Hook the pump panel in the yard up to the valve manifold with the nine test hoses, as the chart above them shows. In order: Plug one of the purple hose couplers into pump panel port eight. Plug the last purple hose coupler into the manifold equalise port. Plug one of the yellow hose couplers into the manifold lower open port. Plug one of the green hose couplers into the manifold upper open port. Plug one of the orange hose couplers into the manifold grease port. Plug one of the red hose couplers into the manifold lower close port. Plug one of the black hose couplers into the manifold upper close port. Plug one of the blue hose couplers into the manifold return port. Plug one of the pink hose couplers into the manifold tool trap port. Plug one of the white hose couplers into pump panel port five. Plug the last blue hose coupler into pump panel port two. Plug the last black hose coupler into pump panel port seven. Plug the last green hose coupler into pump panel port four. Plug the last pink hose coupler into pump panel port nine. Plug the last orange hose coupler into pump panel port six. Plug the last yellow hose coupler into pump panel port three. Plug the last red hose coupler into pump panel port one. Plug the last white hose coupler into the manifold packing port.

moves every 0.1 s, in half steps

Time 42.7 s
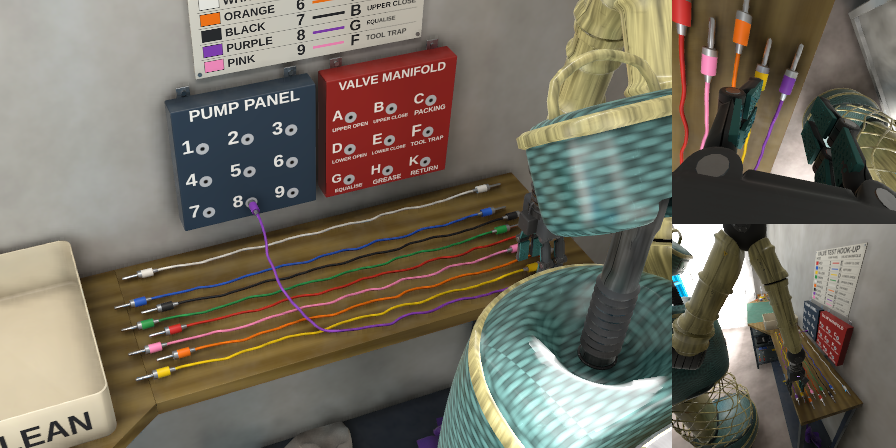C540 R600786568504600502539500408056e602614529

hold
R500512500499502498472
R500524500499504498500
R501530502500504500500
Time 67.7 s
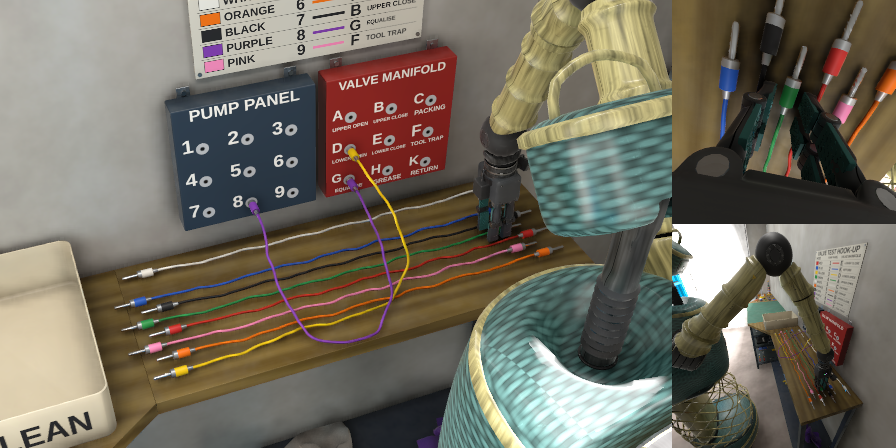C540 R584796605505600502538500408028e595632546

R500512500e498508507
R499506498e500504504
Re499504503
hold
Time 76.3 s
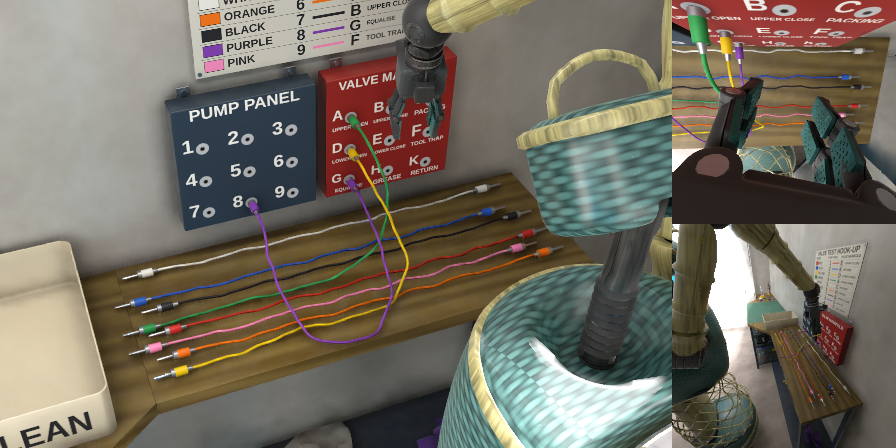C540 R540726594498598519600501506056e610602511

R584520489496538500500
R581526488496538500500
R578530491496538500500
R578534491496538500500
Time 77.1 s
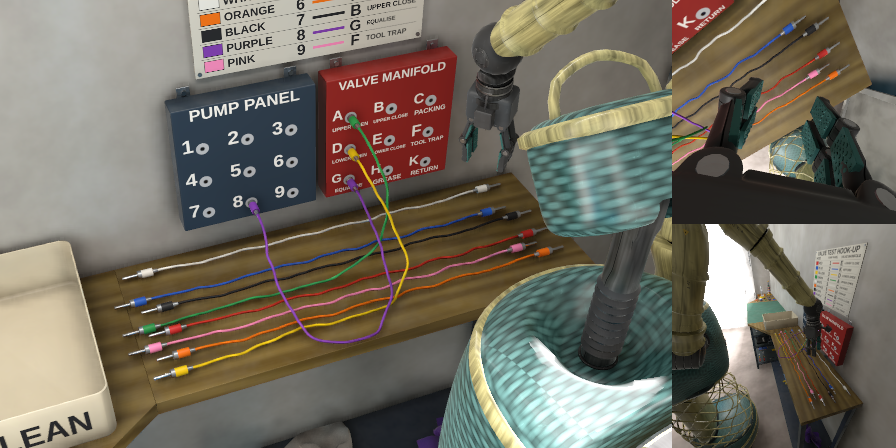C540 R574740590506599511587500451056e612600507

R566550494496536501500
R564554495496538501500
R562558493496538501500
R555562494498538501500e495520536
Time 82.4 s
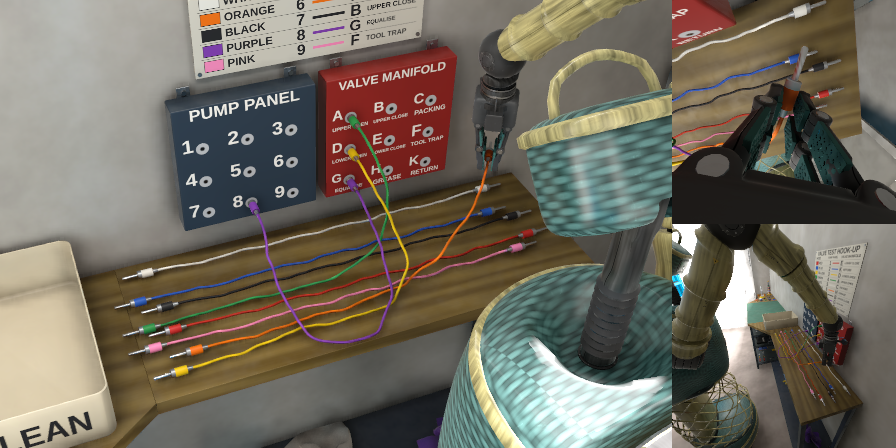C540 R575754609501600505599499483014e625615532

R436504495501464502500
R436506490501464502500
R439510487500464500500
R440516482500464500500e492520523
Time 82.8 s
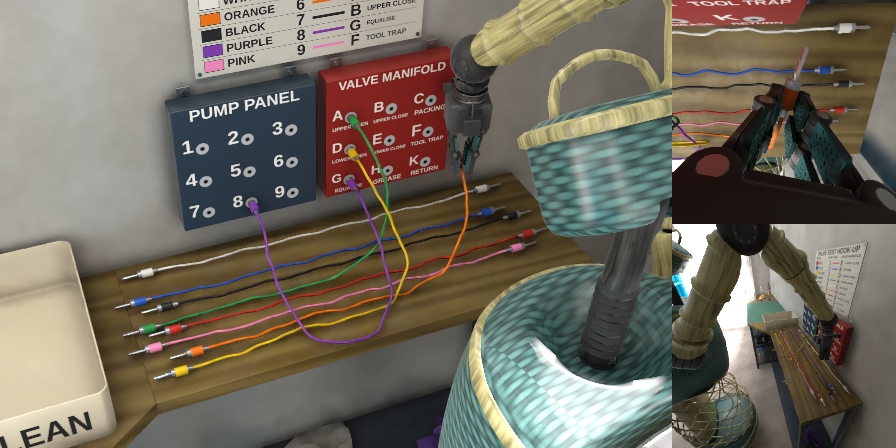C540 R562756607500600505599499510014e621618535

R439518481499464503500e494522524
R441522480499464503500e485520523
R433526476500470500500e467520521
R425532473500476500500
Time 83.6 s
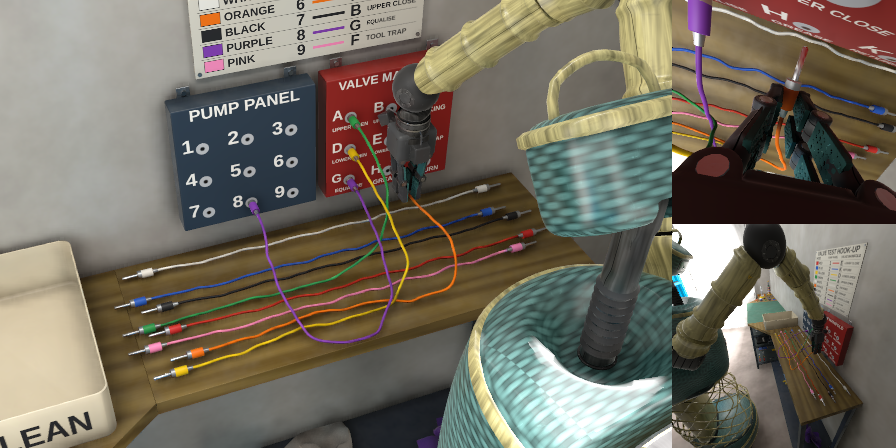C540 R536767600498600505593500538014e606626543

R487504509
hold
hold
hold
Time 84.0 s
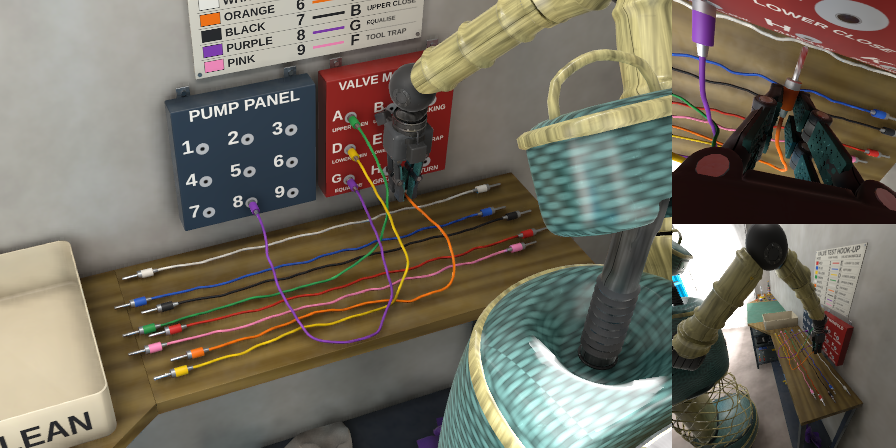C540 R535767601498600505593500537014e605627544

hold
R499500503
R498498505
R495498510
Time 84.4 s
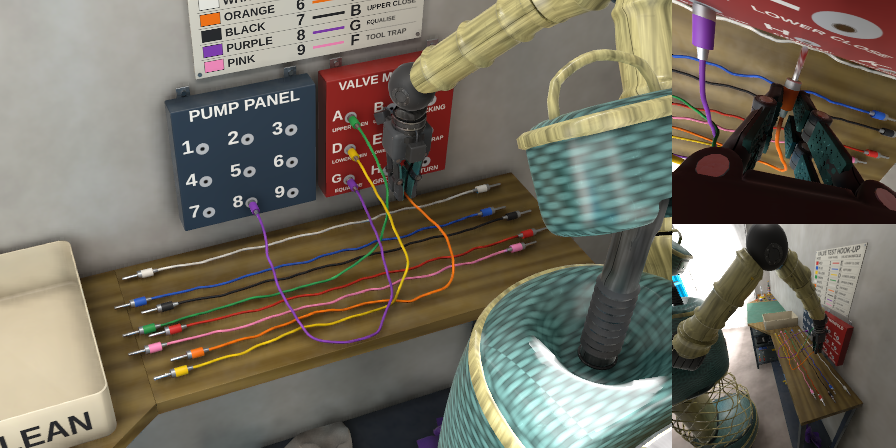C540 R535767602498600505593500537014e605627544

R494500513
R493500516
R493498516
R492500514507500502500
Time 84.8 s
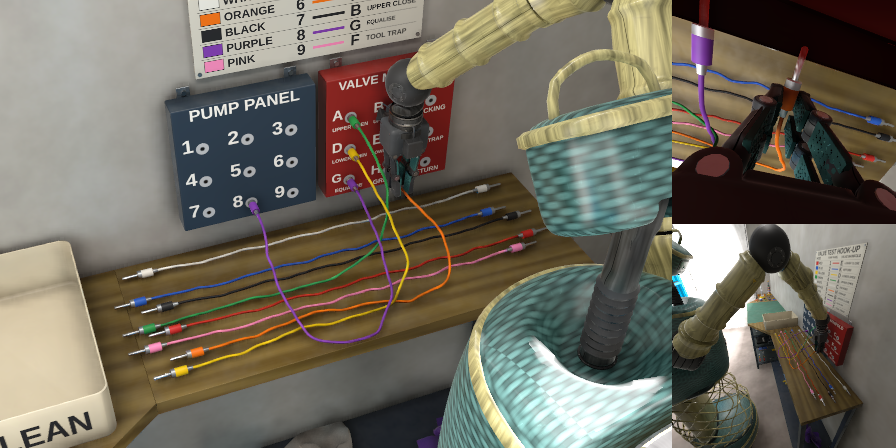C540 R534767605498600504593500537014e604629545

R494502513515500505500
R490502519523500508500
R489500526526500511500
R487498533525500510500
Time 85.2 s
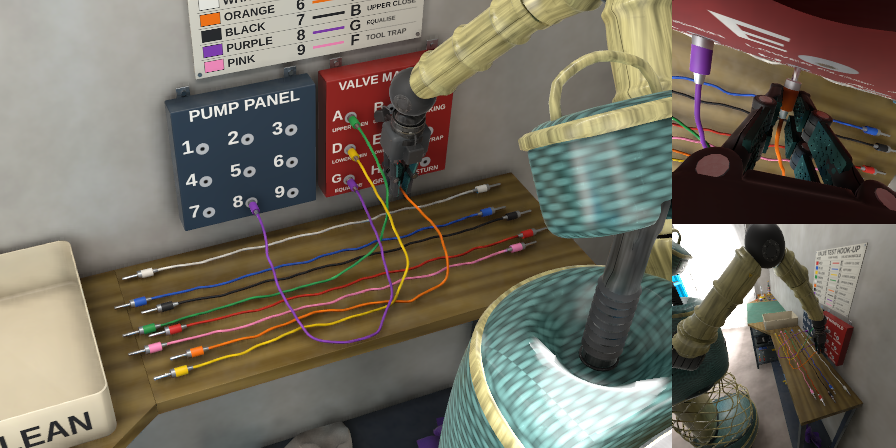C540 R533768607493598517593500537014e600626542

R486498535520500507500
R483496539e483500496
R482496543e493504503
hold
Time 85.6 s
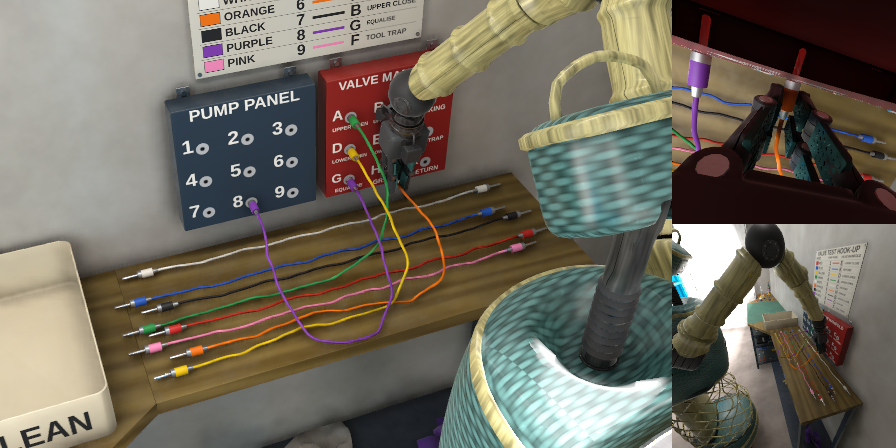C540 R532768609492598520593499537014e598626541

hold
R493496516506500504500
R496496506503500503500
R499496503
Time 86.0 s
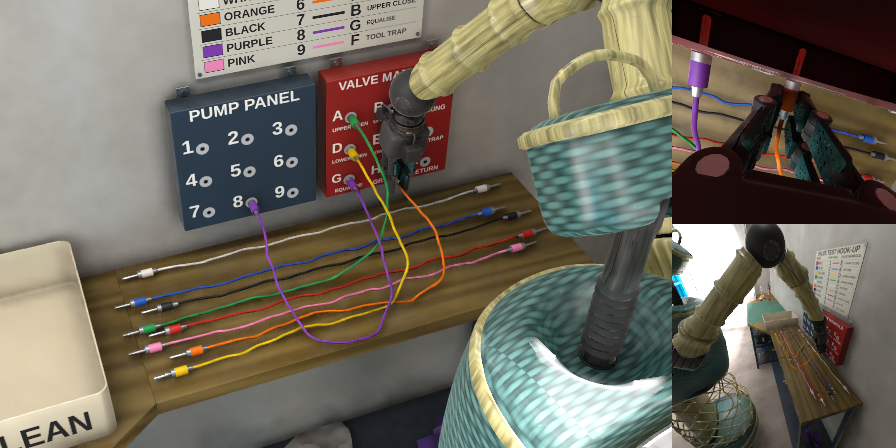C540 R532768610492598520593500537014e598626541

R498496501503500501500
hold
hold
R498496501503500501540
R498496501503500501540
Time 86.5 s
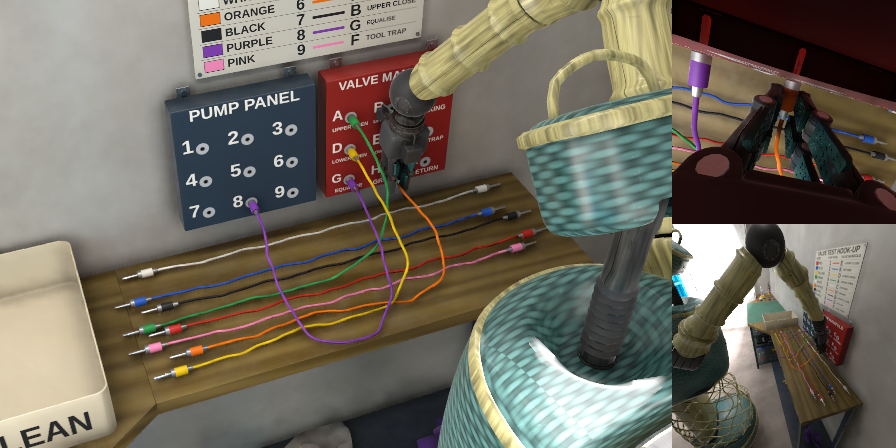C540 R532768610492598520593500537020e598626541

R498496501503500501540
R499498498502500499526
hold
hold
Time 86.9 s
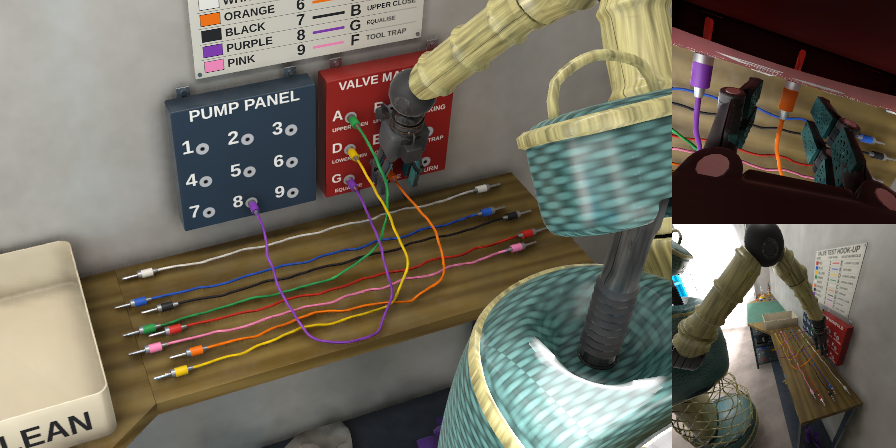C540 R532768609492597521593499537056e598625540

R503498497
R513484489500502500500
R524468478498508501500
R539464474498520501500
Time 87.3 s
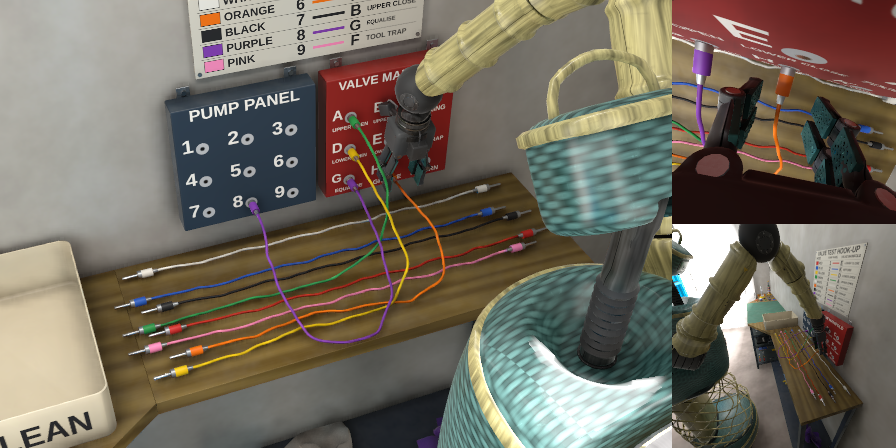C540 R535763607492597521594500533056e600622537

R550472474497530499500
R552482480495534498500
R554490484495538498500
R555494487495538498500
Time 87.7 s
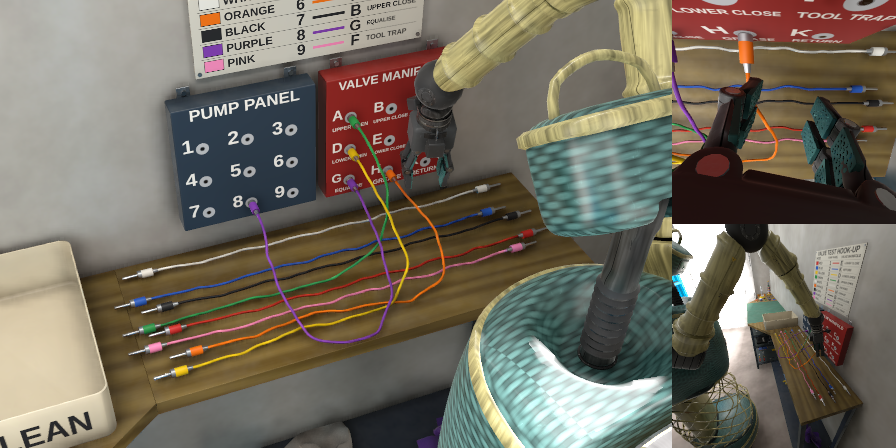C540 R547760602498598519600500507056e600615530

R553498488496538500500e502486482
R555500492496538500500e504490488
R555504494496538500500e500492489
R554506494496538500500e499494492
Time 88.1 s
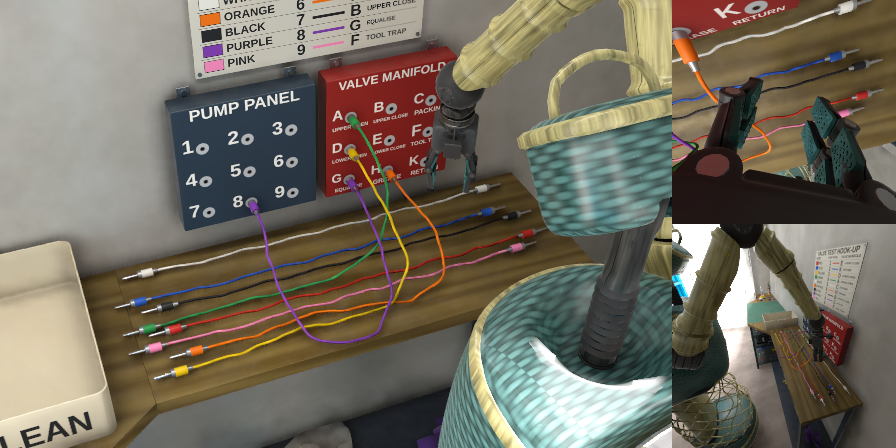C540 R559761601503599516598500479056e601612526

R554508494496538500500e500496494
R554510494496536500500e501498497
R552514497496538501500
R553516499496538501500
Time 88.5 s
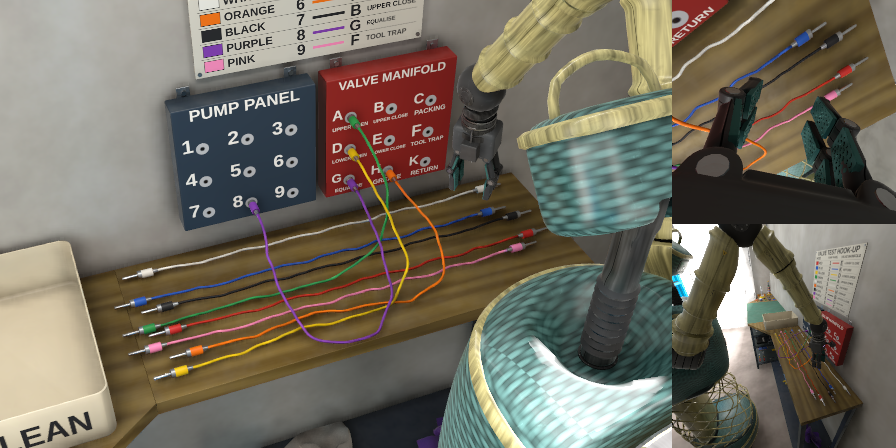C540 R571763600506599511588500452056e602612526

R553518499496538501500
R551518500496538501500
R549520500496538501500
R548524501496536501500
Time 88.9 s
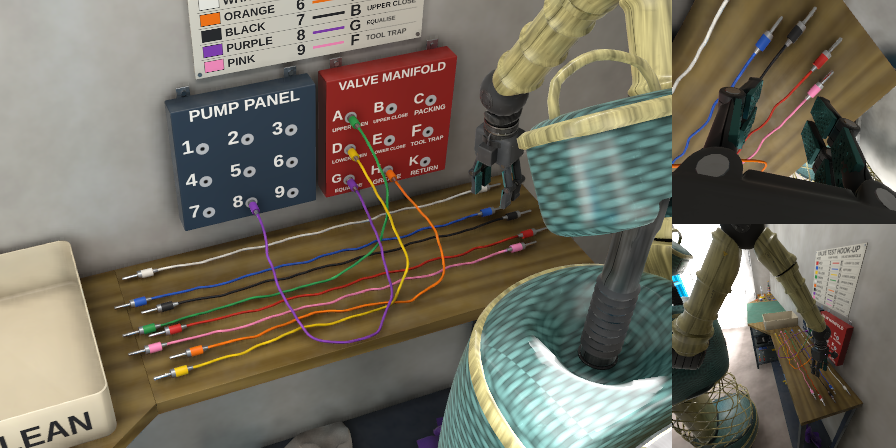C540 R582768600507600506571500429056e603613528

R546528504499536503500
R545530504499538503500e510516522
R542534503497538503500
R542542503497534503500
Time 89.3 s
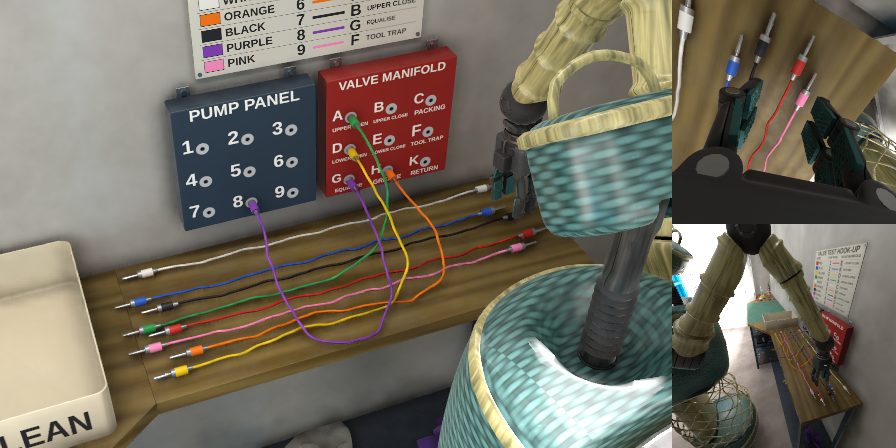C540 R592775601505600503548500412056e605617533

R540552504499528503500
R529556504500518500500
R516548502
R504528500
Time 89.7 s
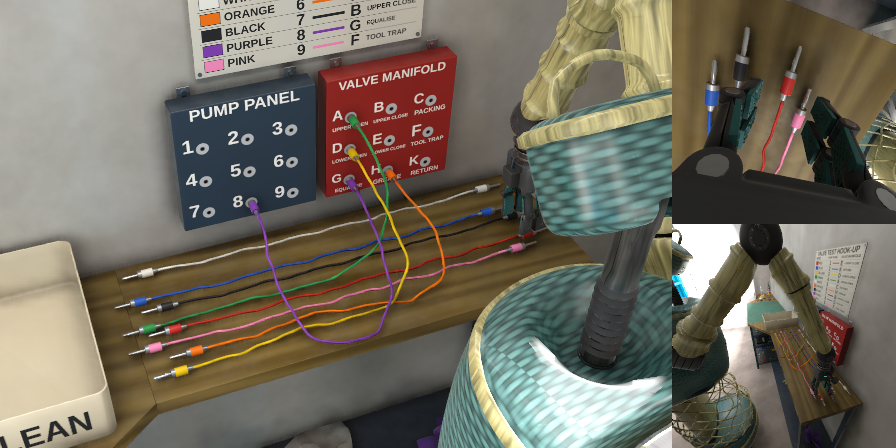C540 R597786601505600502538499408056e605623540

hold
R499498498
hold
hold
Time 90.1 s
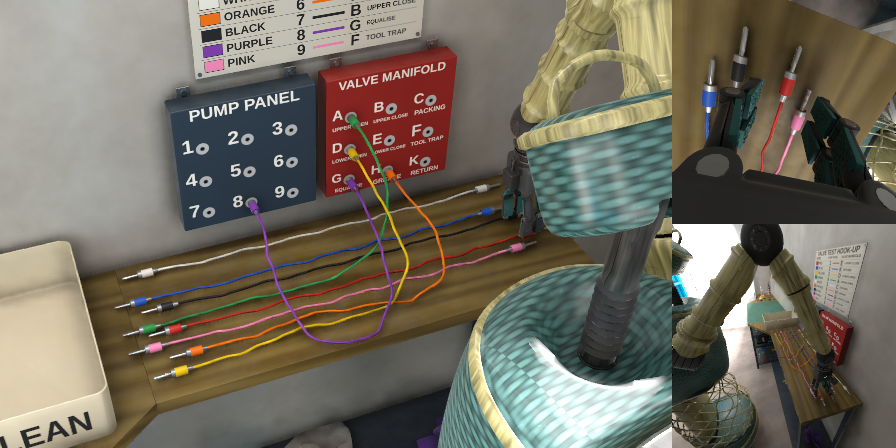C540 R597786601505600502539500408056e605624541

hold
R501512502492502501472
R501524504485502501500
R502532506485502499500
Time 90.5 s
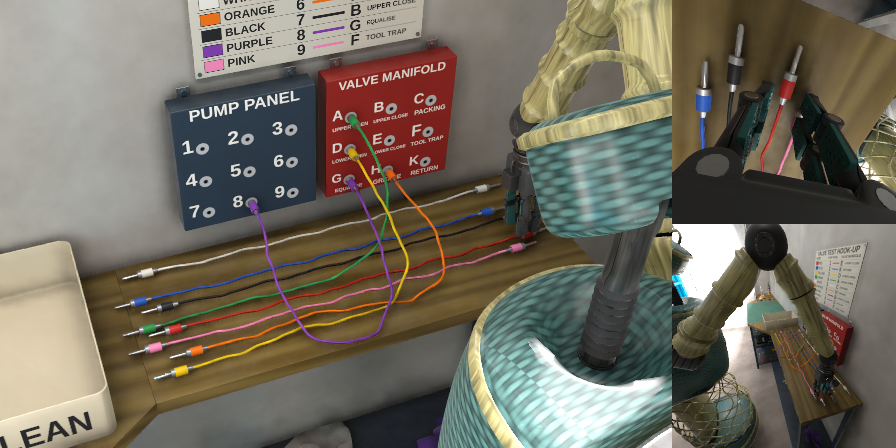C540 R597790602505600495538494408027e607627544

R501530504487502501500
R498524501494500500500
R500520496
R501516497500500500500
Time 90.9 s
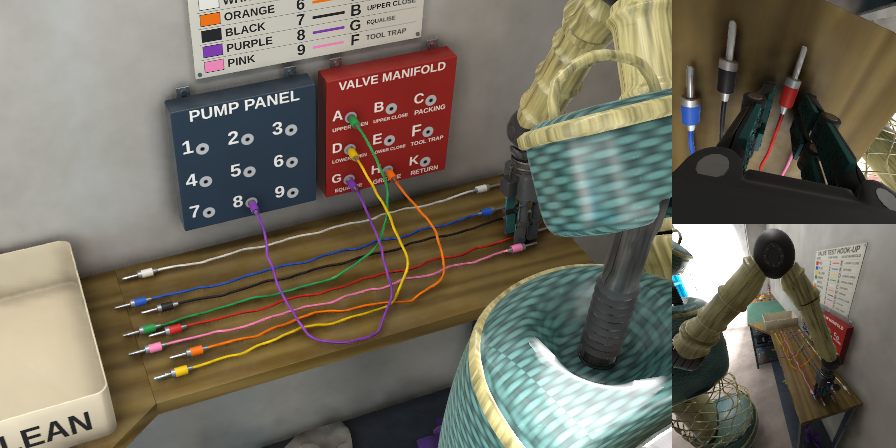C540 R598795602505599491537490408028e607632549

R499512498
R500506500
hold
hold
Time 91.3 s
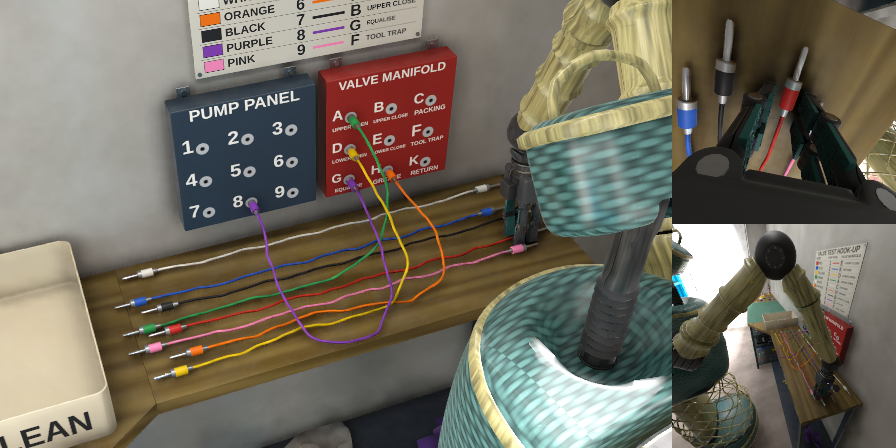C540 R598796602505599491537490408028e607633550

R500502500500500500472
hold
hold
hold
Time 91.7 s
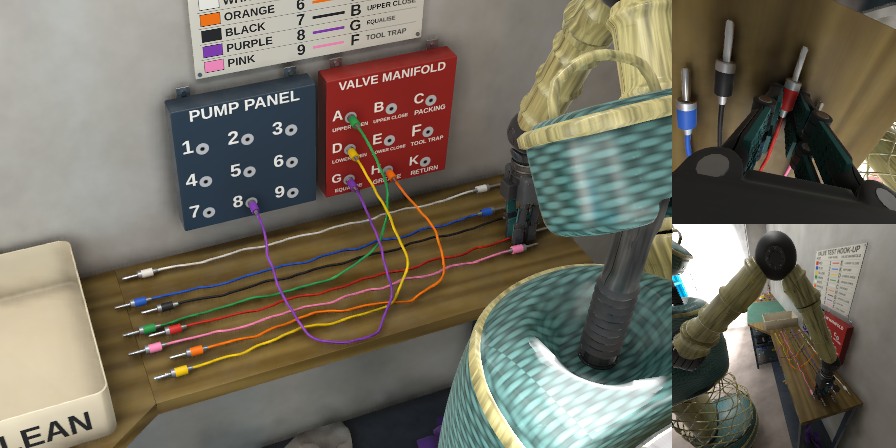C540 R598796602504599491537490408014e607634550

R499500498
hold
hold
hold
R496476501e508486488
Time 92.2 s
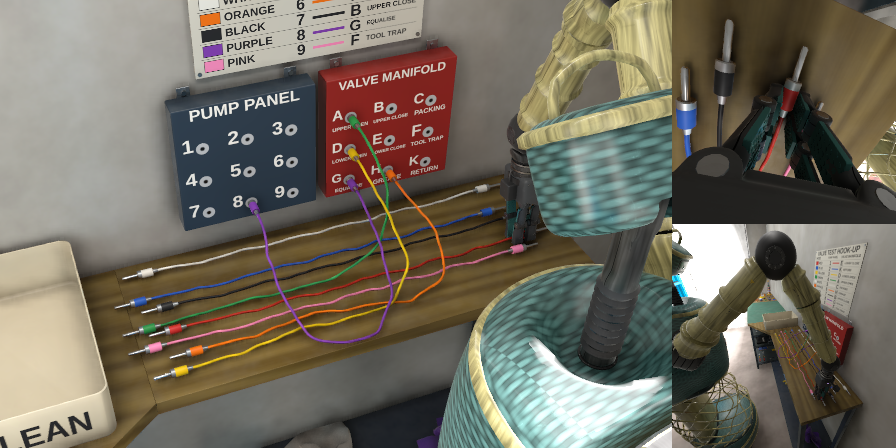C540 R598796602505599491537490408014e607634550

R491450505500496500500e510470477
R485434506500484500500e509462469
R479432506502472499500e510462466
R475438507503466501500e513466467
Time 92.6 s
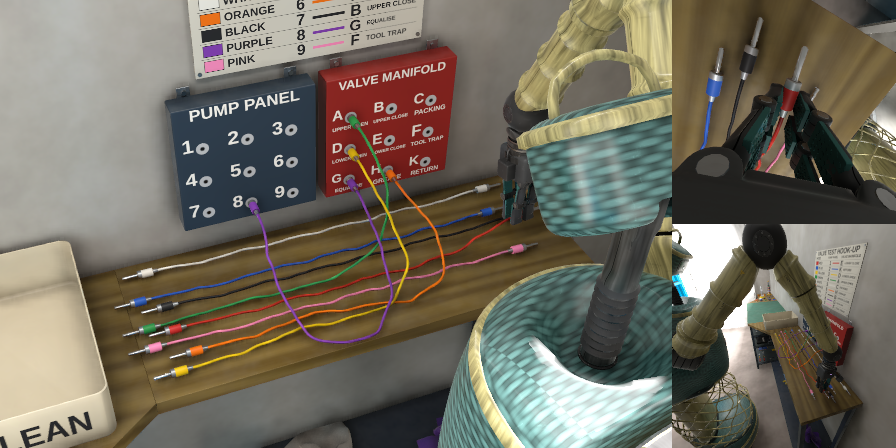C540 R594782604506600493550491414014e609626544

R473442508501462502500e515472471
R472446506501462502500e519476476
R471448507503462501500
R468450506501462502500
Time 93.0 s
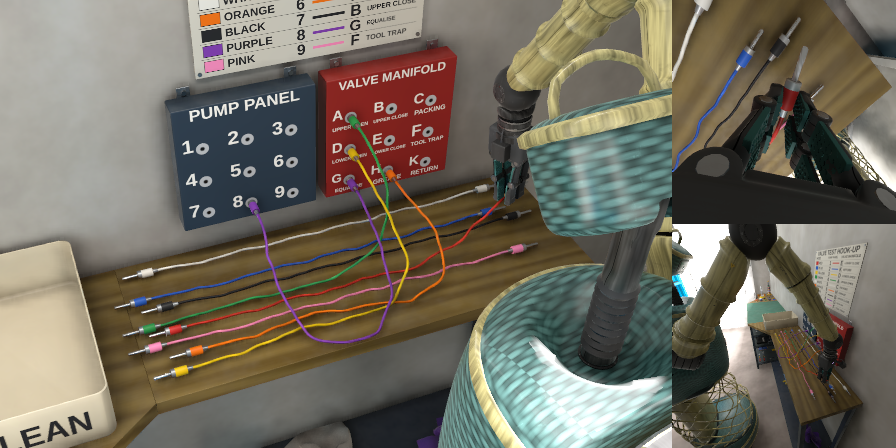C540 R588771605506600496573492432014e613620538

R465450505501462502500
R463454504501462504500
R460454502501462504500
R458456501501462502500
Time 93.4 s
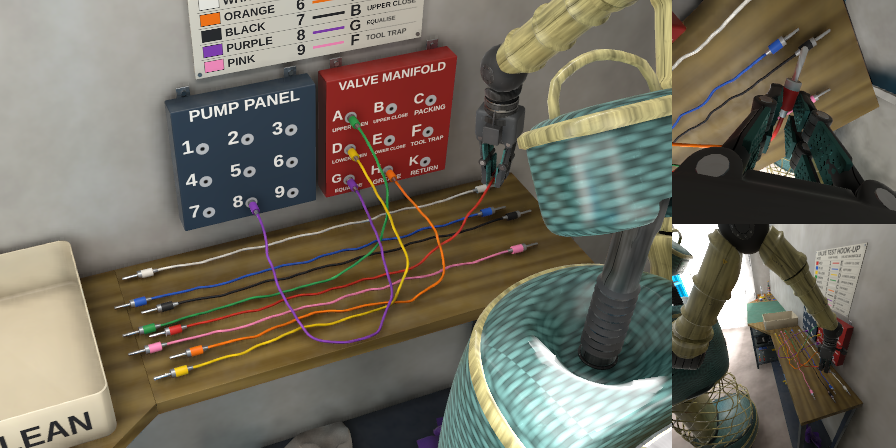C540 R580761606505600498589494455014e617617534

R456458502501462502500e521494492
R453460501501462502500
R452462499501462504500
R452466497500462504500
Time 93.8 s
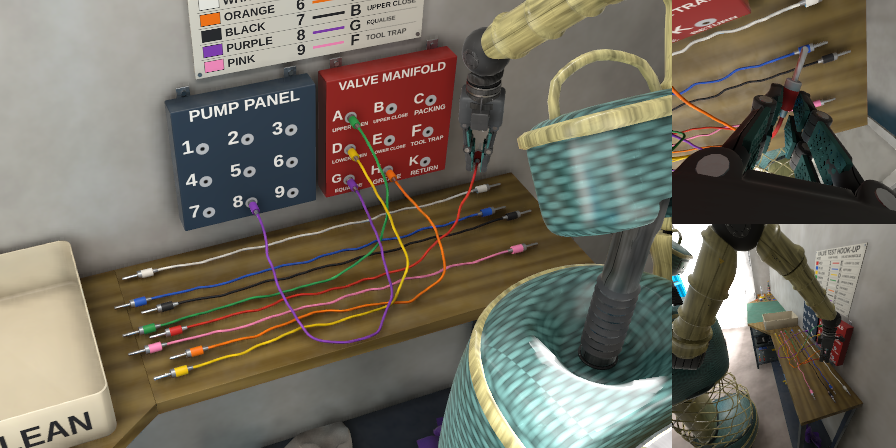C540 R570752606504600500598496483014e620615532

R449468496499462503500
R448472494499462503500
R445474491500462504500
R444478489501462504500e510508509
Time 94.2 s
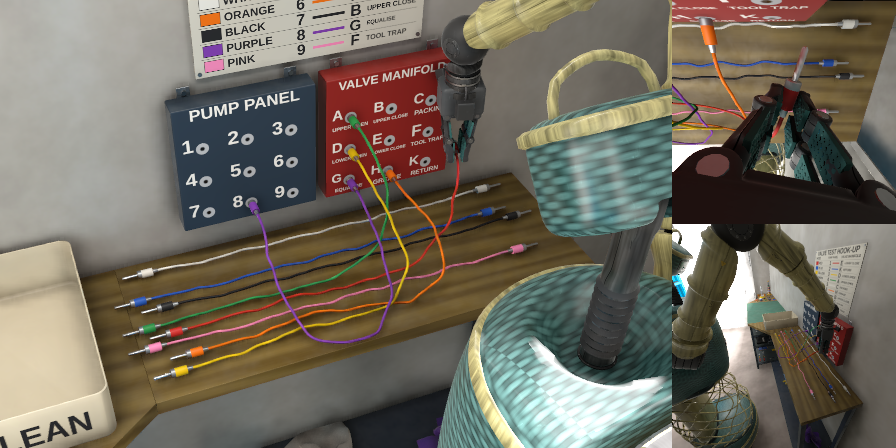C540 R558746605502600501599498512014e621616533

R443484485499462503500
R435490482499464503500
R427496479499468503500
R427508477499480503500
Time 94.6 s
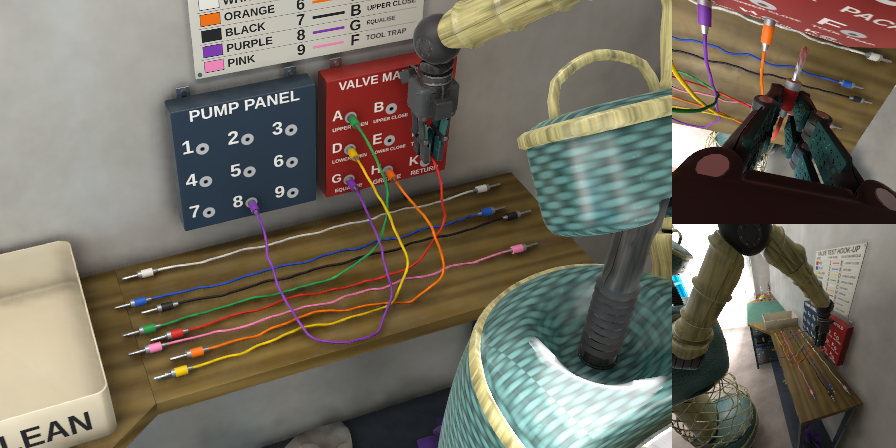C540 R544745601500600500593500536014e619618535

R435518480
R454520496
R472512511e480514516
R488506513e494512513
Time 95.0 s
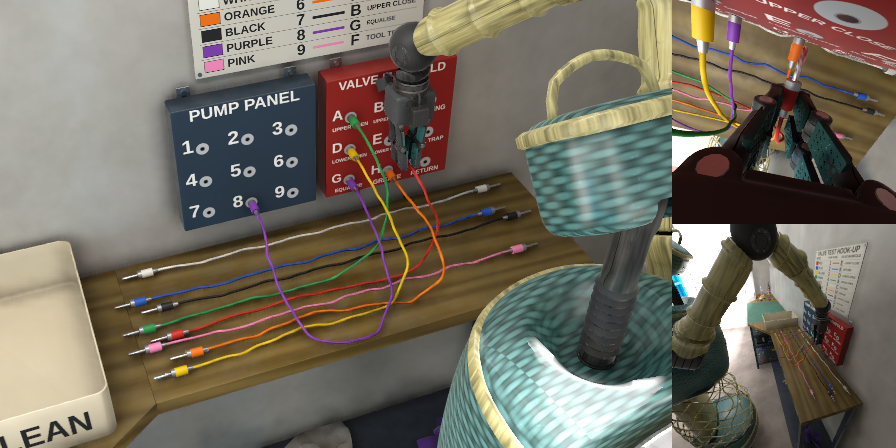C540 R535748601500600500593500537014e611621538

Re500504504
hold
hold
hold
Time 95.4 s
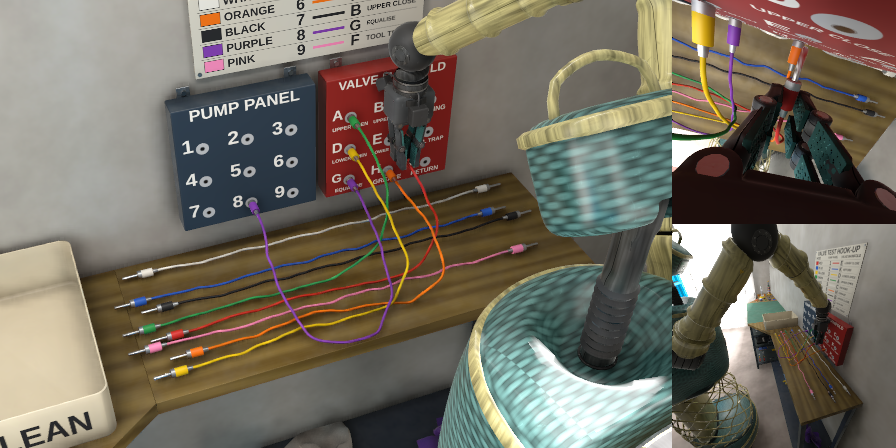C540 R535748601500600500593500537014e611621538

hold
R499500503
R496500506502500499500
R495500510
R494500513
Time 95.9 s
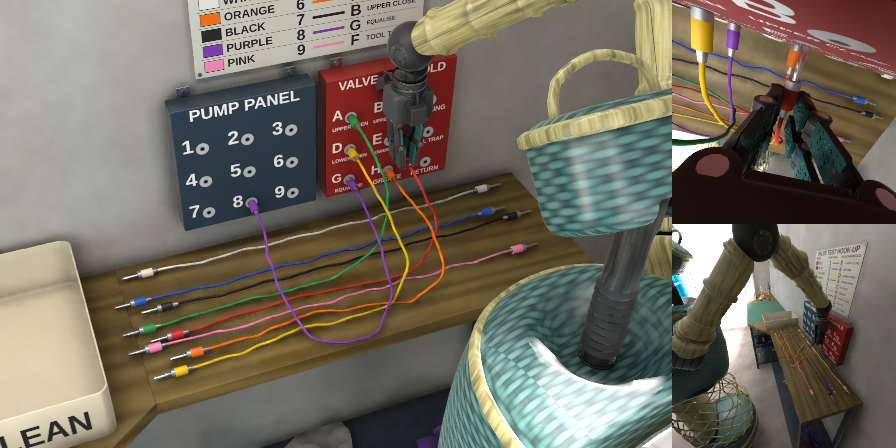C540 R535748603500600501593500537014e610621539

R495500515
R493498516
R493498516508500503500
R494500513517500506500
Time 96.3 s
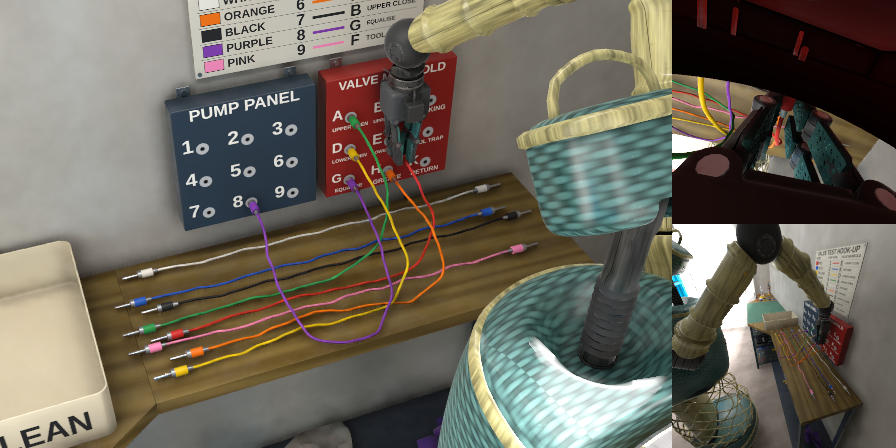C540 R533749606499600502593500537014e609623540

R494500517528500511500
R492500523533500513500
R486498531528500513500e486480473
R486498535521500509500
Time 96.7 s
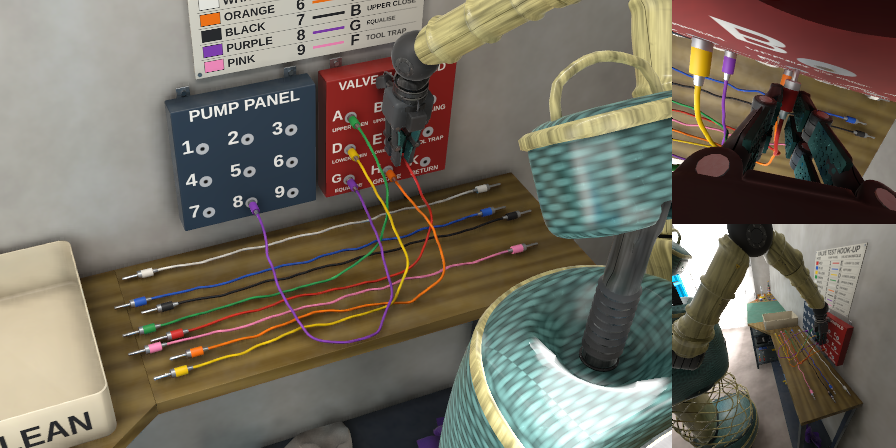C540 R533750607493598518593500537014e607618535

R485496538516500507500
R485496534
R489496526
R490496525
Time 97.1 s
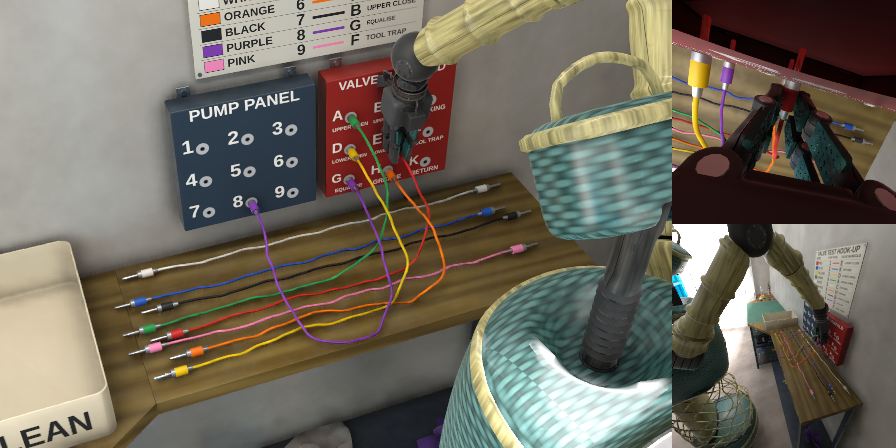C540 R532750609492598521593499537014e605619535

R493496516505500502500
R497494508503500501500
R499494503
R498496501503500501500
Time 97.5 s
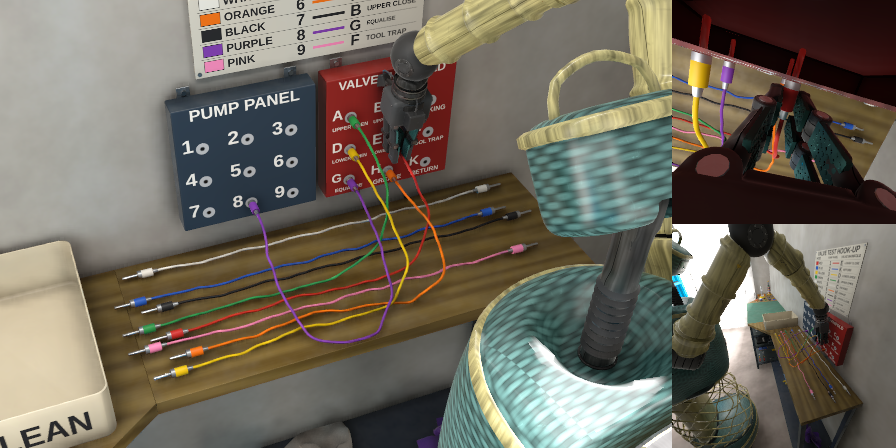C540 R532750610492598520593500538014e606618534

hold
R498496501
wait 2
R500496500501500502540
R500496500501500502540
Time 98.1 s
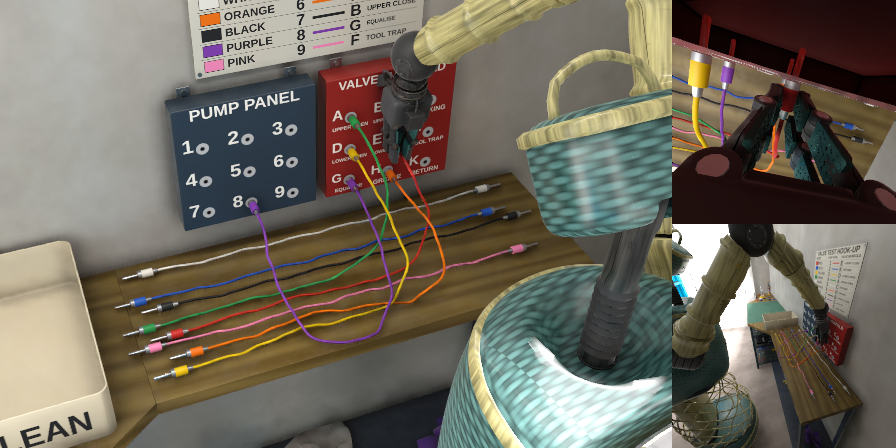C540 R532750610492598520593500538015e606618535

R500496500503500501540
R499500498502500499526
hold
R500500500
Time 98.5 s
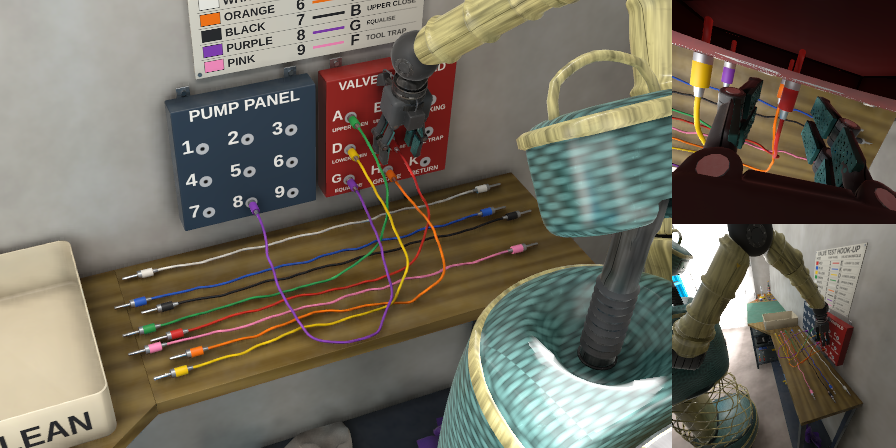C540 R532749610492598521593500538056e606618534

R506490493500502500500
R515474483
R531466475500510500500
R548468475498522501500
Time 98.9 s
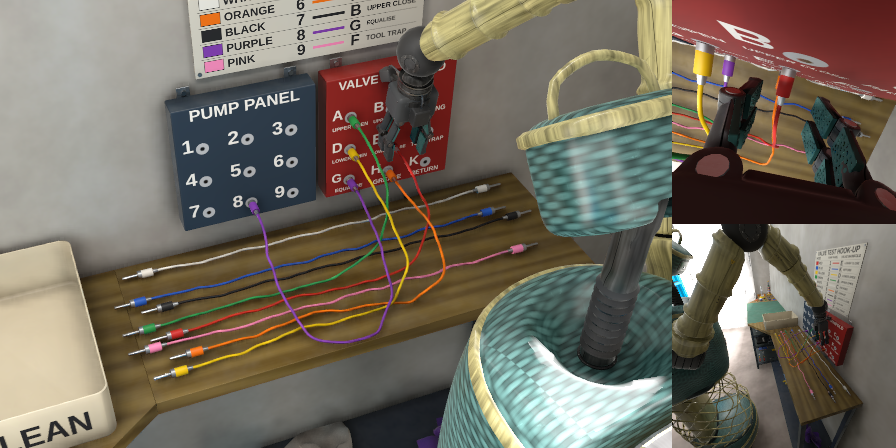C540 R535745607493598521594500534056e609614530

R557478480496530500500
R557488487495534498500e511478472
R557498493497534497500
R557504497497536499500
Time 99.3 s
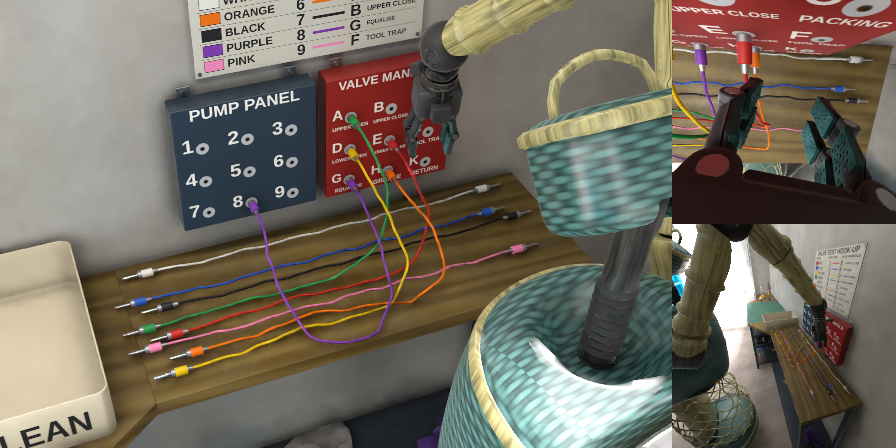C540 R548742604498598519599500511056e611609523

R556508500496536500500
R555512503496536500500
R555516504496536500500
R554518507496536500500
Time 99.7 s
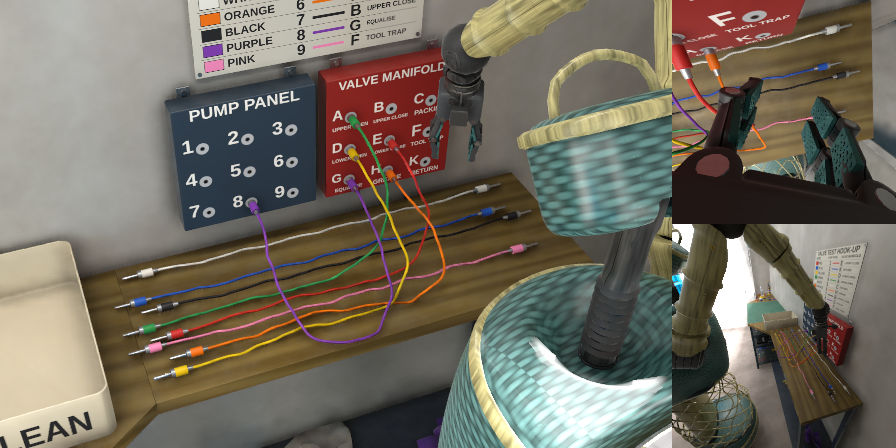C540 R560745604502599516599500484056e610608521

R550522508496536500500
R549526511496536500500e496508512
R547528512498534501500
R546530514498534501500
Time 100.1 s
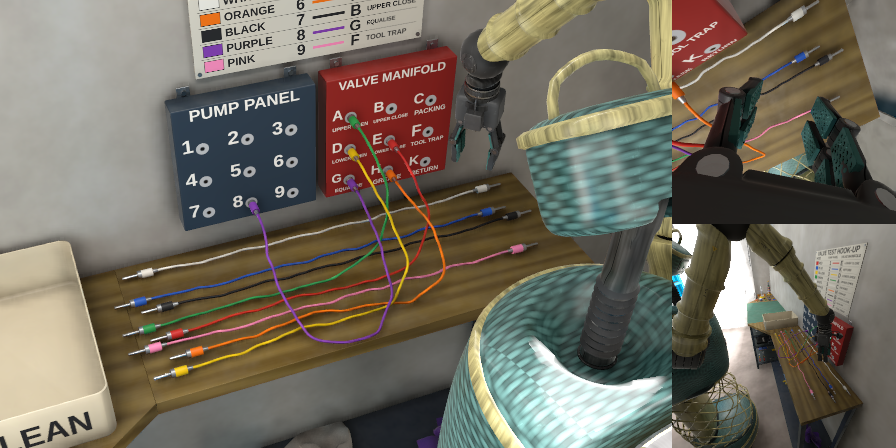C540 R571750606505599512591500458056e610609523

R542532514496536501500
R540534515496536501500
R539538517496536501500
R536540516498536501500
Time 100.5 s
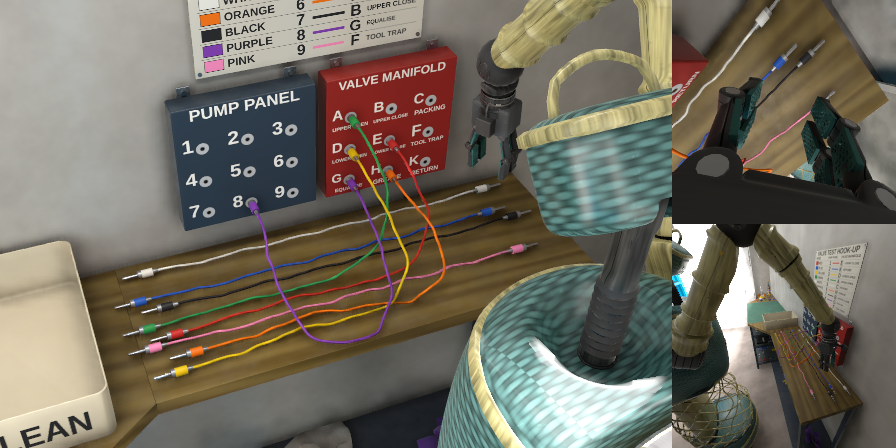C540 R580758610507599508576500435056e607613528

R534542515499536503500
R529544515499534503500e498526533
R527548515499534503500
R523550515497536503500
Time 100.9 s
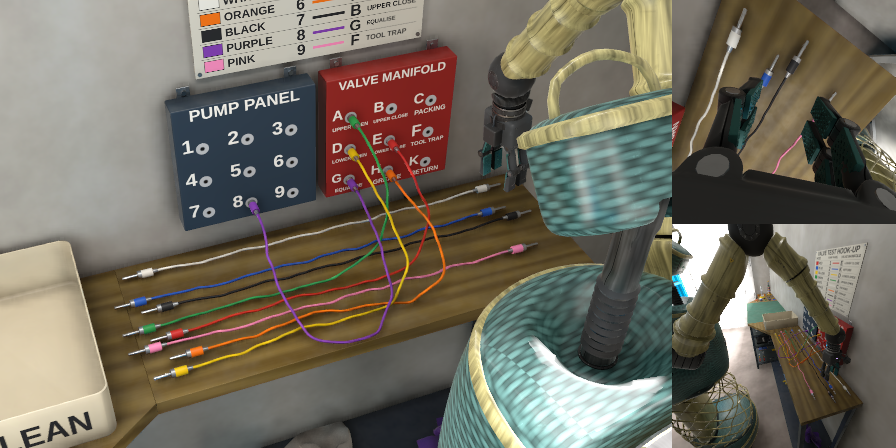C540 R587768613506600505556500417056e606619535

R520554512499534503500
R517564511499528503500
R514564509501518502500
R509556507
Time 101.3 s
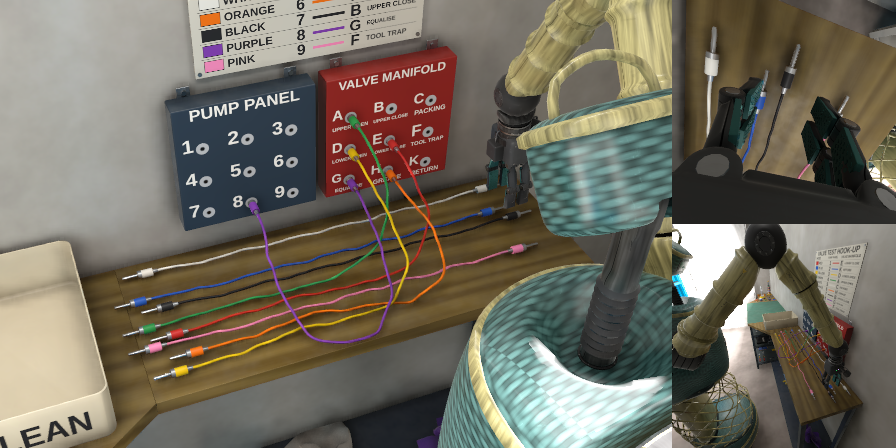C540 R591781616505600502538500407056e603627544

R503538501
R499516498500500500500
hold
hold
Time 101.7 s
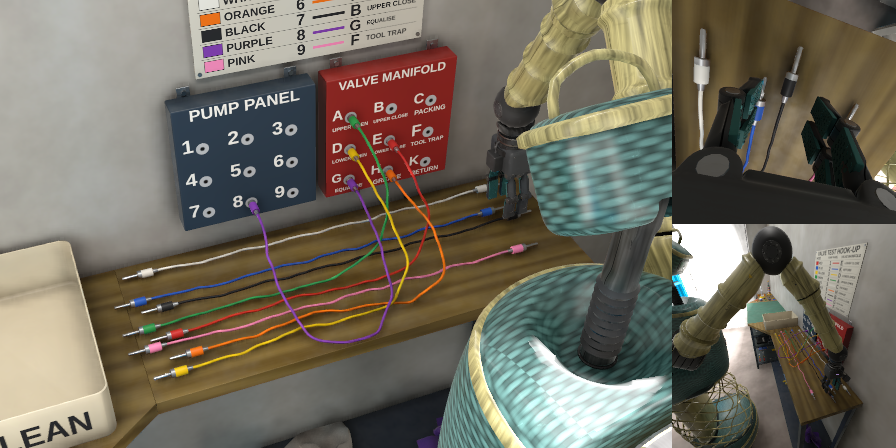C540 R591786616505600502537500407056e603630547

hold
hold
R499498498
hold
R499498498
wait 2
R500512500500500500467
